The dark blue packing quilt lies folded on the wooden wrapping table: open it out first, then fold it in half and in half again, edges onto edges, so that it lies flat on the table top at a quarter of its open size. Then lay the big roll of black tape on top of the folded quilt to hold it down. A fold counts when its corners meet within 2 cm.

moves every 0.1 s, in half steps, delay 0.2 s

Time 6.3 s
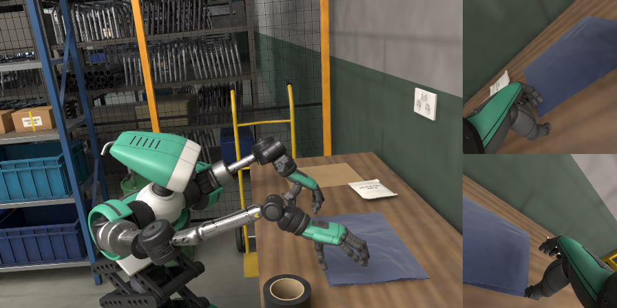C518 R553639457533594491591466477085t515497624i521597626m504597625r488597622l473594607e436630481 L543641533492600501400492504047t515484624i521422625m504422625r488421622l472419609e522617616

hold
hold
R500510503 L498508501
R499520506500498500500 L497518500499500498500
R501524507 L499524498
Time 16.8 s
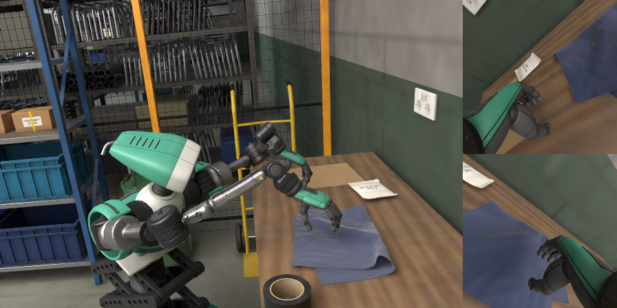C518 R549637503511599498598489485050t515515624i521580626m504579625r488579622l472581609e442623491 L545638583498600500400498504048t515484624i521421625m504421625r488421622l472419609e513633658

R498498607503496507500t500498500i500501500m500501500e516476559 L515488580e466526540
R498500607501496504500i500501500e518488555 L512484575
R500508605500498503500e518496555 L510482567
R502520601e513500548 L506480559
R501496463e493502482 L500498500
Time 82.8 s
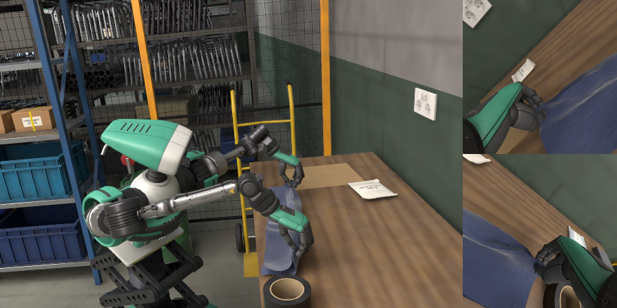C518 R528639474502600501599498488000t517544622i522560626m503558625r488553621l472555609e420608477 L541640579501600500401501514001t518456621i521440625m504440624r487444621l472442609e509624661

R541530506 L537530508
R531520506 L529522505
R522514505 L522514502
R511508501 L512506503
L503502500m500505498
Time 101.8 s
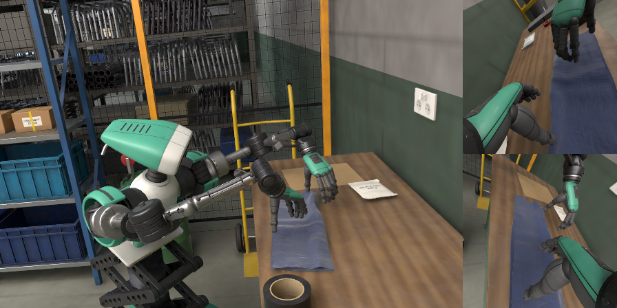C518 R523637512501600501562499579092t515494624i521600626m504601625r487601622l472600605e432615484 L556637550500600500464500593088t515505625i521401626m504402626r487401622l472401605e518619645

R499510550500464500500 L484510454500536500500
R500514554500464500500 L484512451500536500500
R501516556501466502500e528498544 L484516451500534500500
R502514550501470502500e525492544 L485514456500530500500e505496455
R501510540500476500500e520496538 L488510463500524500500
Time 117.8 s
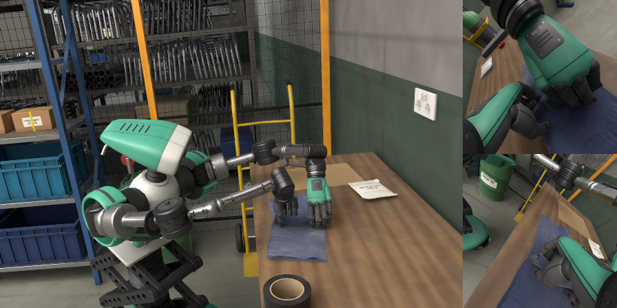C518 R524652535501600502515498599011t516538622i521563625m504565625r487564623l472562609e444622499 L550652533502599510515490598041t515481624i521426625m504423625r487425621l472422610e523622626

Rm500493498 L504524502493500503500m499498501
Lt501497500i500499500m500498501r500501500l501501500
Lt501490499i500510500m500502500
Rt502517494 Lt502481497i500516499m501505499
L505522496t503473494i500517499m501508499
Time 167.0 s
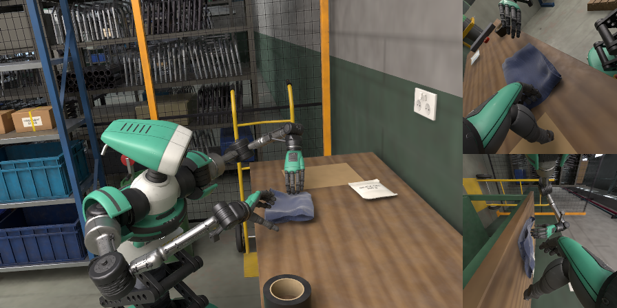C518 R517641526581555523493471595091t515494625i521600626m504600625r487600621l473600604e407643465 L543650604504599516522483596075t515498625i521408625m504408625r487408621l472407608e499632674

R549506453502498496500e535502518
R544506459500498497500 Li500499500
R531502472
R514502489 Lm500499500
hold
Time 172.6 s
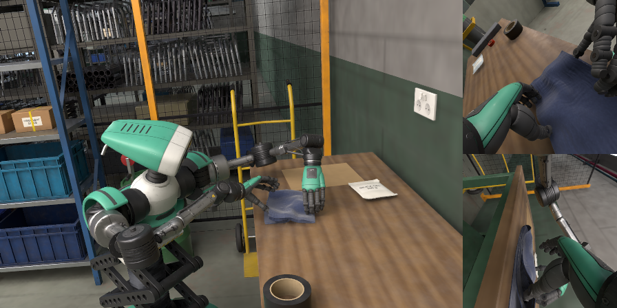C518 R519644564580560503524463590094t515493625i522601626m504602625r487602622l472601604e423627474 L551650558504599516523483596060t516489625i520413625m504416625r487420621l473418609e521629640

R511510494 Li501503500m500501500r500502500l500501500
R506508495
hold
Lm500501500l500501500
hold
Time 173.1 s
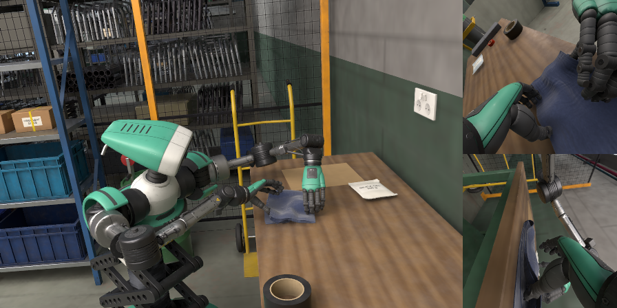C518 R522647562580560503524463590094t515493624i522601626m504602625r487602622l472601604e424628474 L551650558504599517523483596060t515491625i521414625m504417625r487421621l473419609e521629640

hold
R500502500t499498500i499501500m500501500r500501500l500501499 L500504503i500501500
L501504504m500499500r500497500l500498500
R500502500 L501504504t500502500i500499500m500497500r500494500l500495500
Rt500498499l500501500 L501504504m500496500r500492500l500494500
Lr500494500
R503502500 L500506503
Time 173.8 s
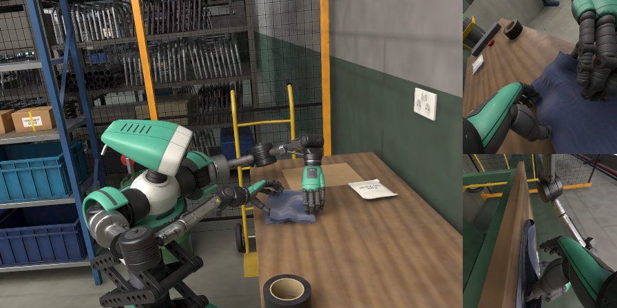C518 R522647562580560503524463590095t514492624i521602625m504602625r487603622l472602603e424629474 L551650558504599517523483596061t515491625i521414625m504417625r487419621l473417609e521629640

Rt501498500
Lr500499500l500499500
Rt502499500
R500502500
Li501501501l500499500
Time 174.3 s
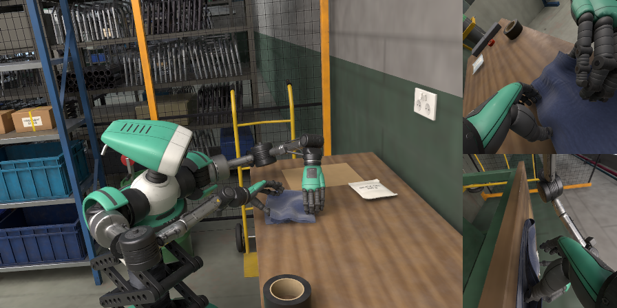C518 R522648562580560503524463590096t514491624i521602625m504602625r487603622l472602604e424629474 L551650559504599516523483596064t515493625i521413625m504414625r487413621l473413609e521629641

R497502500500504500500
R496502501500508500500t503499500 Ll500499500
R494502502502510499500
R494502502502510499500t504499500
R494502502501510502500
R493502501501512502500t505499500
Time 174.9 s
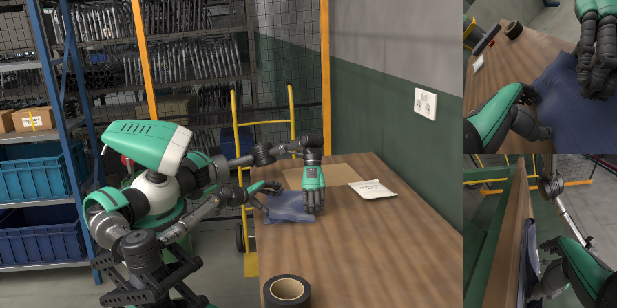C518 R521648562580560499528463588096t513492624i521602625m504602625r487603622l472602604e424632474 L551650559504599516523483596064t515493625i521413626m504414625r487413621l473411609e521629641

R493502501500512500500
R494502502502510499500t506498499
Rt506497499
R498502501501502502500t506496499
R498500501t507496499
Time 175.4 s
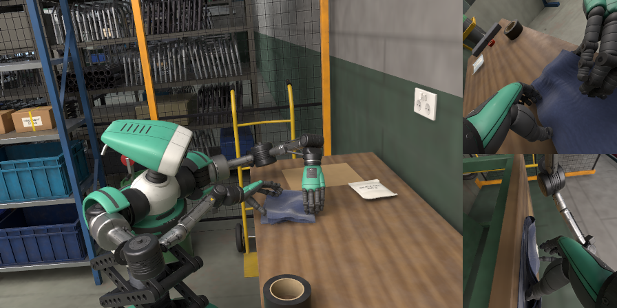C518 R519648562580560492537463585094t513494624i521602625m504602625r487603622l472602604e426637475 L551650559504599516523483596064t515493625i521414626m504414625r487413621l473411609e521629641

hold
Rt507498499
Rt507500500i500499500m500499500r500499500l500499500 Li499500500
R497502503t507502501 Li499500499
R493502503
R489502506
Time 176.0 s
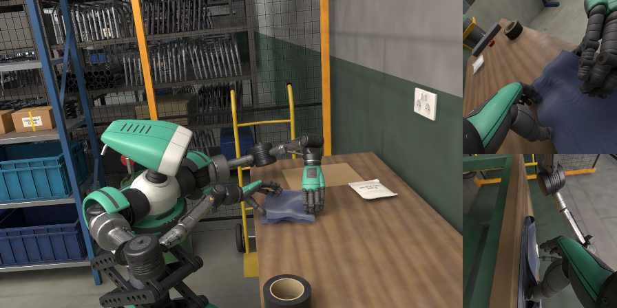C518 R519648562579560491537463585093t515494624i521602626m504602625r487603622l472602604e426636475 L551650559504599516523483596064t515493625i521414626m504414625r487413621l473411609e521629641

R489500506t507499500 L501504502
R490500503
R490502503 Li500500501
hold
hold
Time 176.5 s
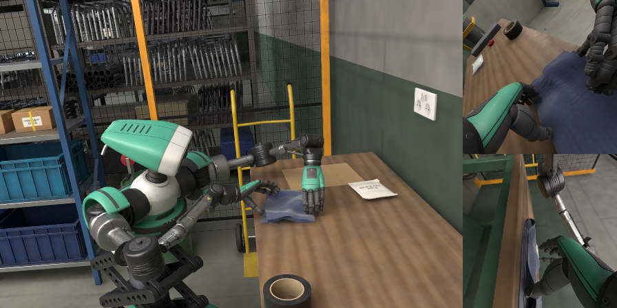C518 R517648563579560491537463585089t516497625i521601625m504602625r487602622l472601604e425637475 L551650559504599516523483596064t515493625i521413625m504414625r487413621l473411609e521629640

hold
hold
hold
Rt505498500
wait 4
Li499499500
hold
hold
L500500500500500500500
hold
hold
hold
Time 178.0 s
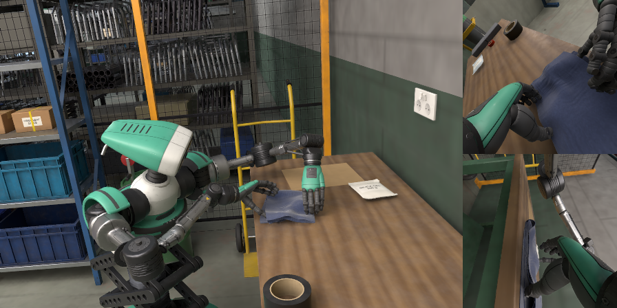C518 R516648563579560491538463585088t516498625i521601625m504602625r487602622l472601604e425637475 L551650559504599516523484596064t515493625i521413625m504414625r487413621l473411609e521629641

L500500500500500500500
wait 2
Li501500500
R501500502t505499500i500499500m500499500r500499500l500500501 Lt500501500i501499500m500499500r500499500l500499500
R503496503
R507492505500500500500t504499500l500499501
R516490500 Li500499500
R525492493t501500500
R525494483t496498500
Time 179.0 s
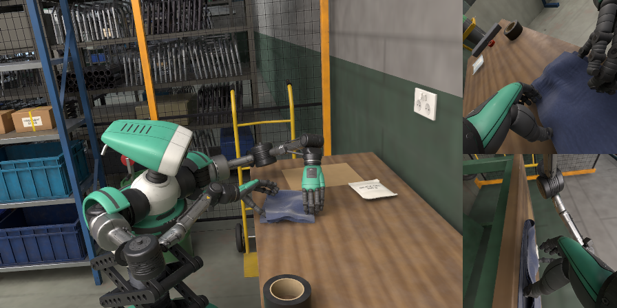C518 R517647563579561491538463585088t519497625i521600625m504601625r487601622l472601604e426636475 L551650559504599516523484596066t515493625i521413625m504413625r487412621l472410609e521629641

R521494475t495497500
R513492469
R505494465
R500498462
R497504461
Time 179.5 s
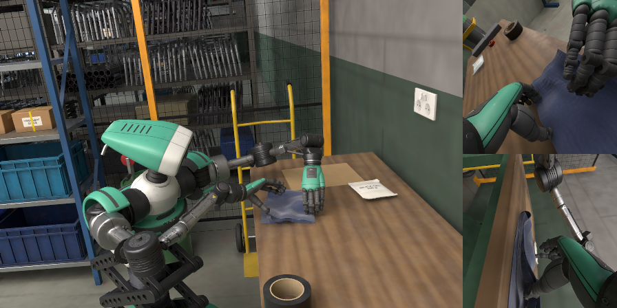C518 R522645559579560491538463585091t516494625i521600625m504601625r487601622l472600604e425634474 L551650559504599516523484596066t515494625i521412625m504413625r487412621l472410609e521629641

R494508464 Li499499500
R491510466
R486506470
R481502477 L500496500t500502500i500498500m500498500r500498500l500499499
R469496487498496504500 L500478500503500500500i500497500
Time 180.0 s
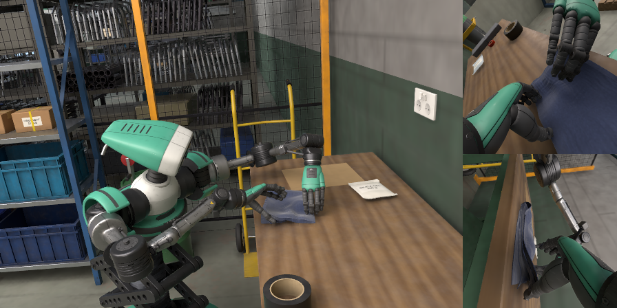C518 R521646548579560491538463585092t515494625i521600625m504601625r487601622l472600604e418634470 L551650559503599516523484596066t515494625i521412625m504413625r487412621l472410609e521629641

R456490502498490507500e469462487 L499456498501500502500
R454488522498488507500e479458493 L485444481495502504500i501500500
R459490538496488508500e497466503 L470446463491504508500
R473494543496488508500 L459462449489508512500i500501500l499496499
R487496538497490505500 L452478441486508514500
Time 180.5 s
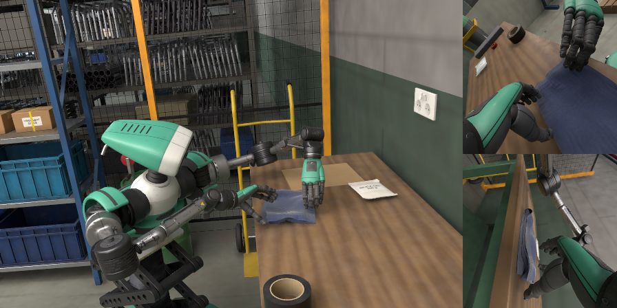C518 R512645547578563495534465588092t515494625i521600625m504601625r487601622l472600604e410628466 L550642557502599515524485596070t515495625i521410625m504411625r487410621l473412610e522627637

R498500535498494504500 L446494439484508515500
R501500533500496503500 L439502444484510515500
R505502532500496503500 L435506447484510515500e504510486
R507504528 L433508451486508514500e502510493
R509506524 L429512457490506510500e502510493
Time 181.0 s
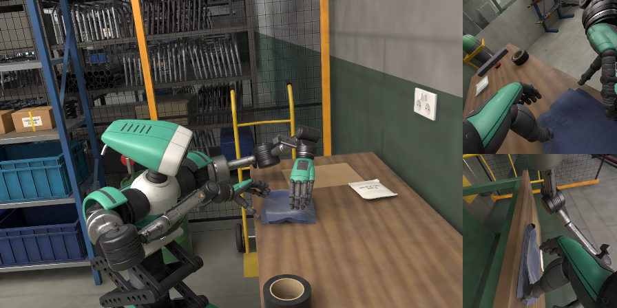C518 R508645558575567499529469591092t515494625i521600625m504601625r487601622l472600604e415624469 L536637541490599503533501594070t515495625i521410625m504411625r487410621l472409608e524627630

R509508521500498500500 L426516462495502507500e502510496
R508510514 L432520473497500503500
R508512507 L445520485498500501500
R505508503 L469512497
L488504502
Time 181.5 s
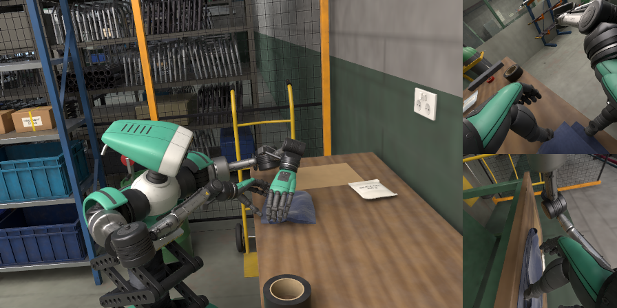C518 R511647564574567500527470591092t515494625i521600625m504601625r487601622l472600604e421625472 L517641530482598496536510593070t515495625i521410625m504411625r487410621l472408608e524630628

L498500501
hold
Rt500498500i500502500m500501500r500501500l500501499 L501502502t500502500i500499500m500498500r500498500l500499499
R499498498 L499512508
R500498497 L496522514499502498500
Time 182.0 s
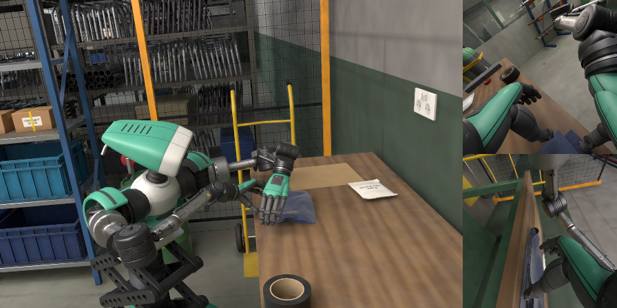C518 R511648564574567500527470591092t515494625i521600625m504601625r487601622l472600604e422626473 L513642530482598496536511593070t515495625i521410625m504411625r487410621l472408608e524631629

R500500497 L496526511
R500504497 L497524505
R499506498 L497522500
R499506498 L499518496
R498504501 L500514497
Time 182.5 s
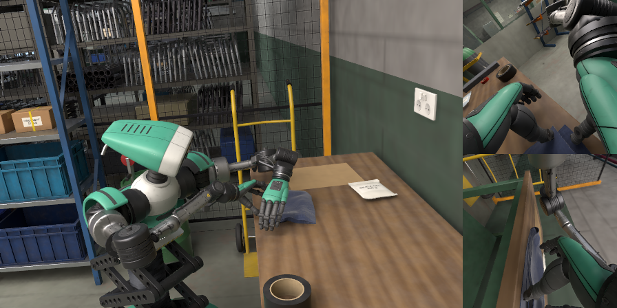C518 R512648563574567500527470591095t515492624i521602625m504602625r487602622l473598605e421626472 L512648532483598495537511592072t515497625i521410625m504409625r487408621l473411609e524633633

R498504501 L500512497
hold
L500508500t499499499
L500508500
Rt503499500 L500508500
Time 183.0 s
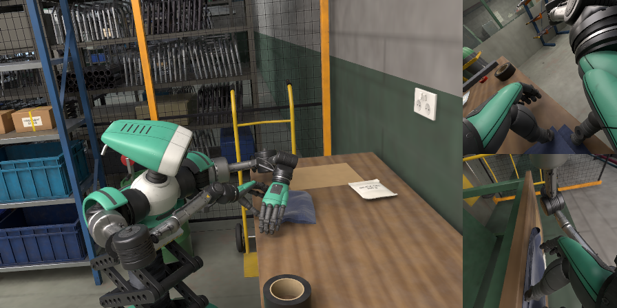C518 R511649563574567500527470591095t513492624i521602625m504602625r487602622l473598605e421627472 L512650531483598496537510592074t516498625i521410625m504409625r487408621l473411609e524634632

hold
Rt504499500 Lt498499500
Rt504498500m500501500r500501500 Lt498498501m500501500r500501500l499497499
R502502499t505498500
R502506499 L502504499t498497501
R502508499t505498499
R502508499 L500504500t498497500
Rt507497499 L496504501
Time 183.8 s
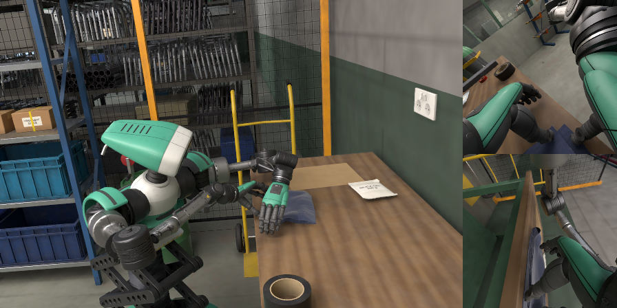C518 R511649563574567500527470592095t513492624i521602625m504602625r487603622l473598605e421627472 L512650531483599496537510592073t515498625i521410625m504410625r487409621l473410609e524634632

L493504501
Rt508498500 L490504500t500497500
Rt509498500 L487504500
Rt509499500 L486504501
Rt510501500 L487504500t502498500
